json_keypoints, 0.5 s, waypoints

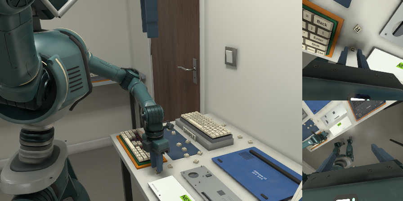R 330 -254 552, 0 0 -100, 0 -100 0, 110. L 355 72 27, 0 0 -100, 46 -89 0, 28. Base. Camera 276 -852 599, 8 94 -32, 99 -10 -6
{"right": {"points": [329.8, -254.0, 671.6, 329.8, -188.9, 551.6, 329.8, -318.9, 551.6]}, "left": {"points": [354.7, 71.8, 147.5, 366.2, 50.5, 27.6, 344.4, 92.7, 27.4]}, "base": [0.0, 0.0, 0.000]}

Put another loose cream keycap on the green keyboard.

{"right": {"points": [329.8, -254.0, 671.3, 329.8, -188.9, 551.3, 329.8, -318.9, 551.3]}, "left": {"points": [354.2, 71.5, 133.6, 365.6, 50.2, 13.7, 343.8, 92.5, 13.5]}, "base": [0.1, 0.0, 0.000]}
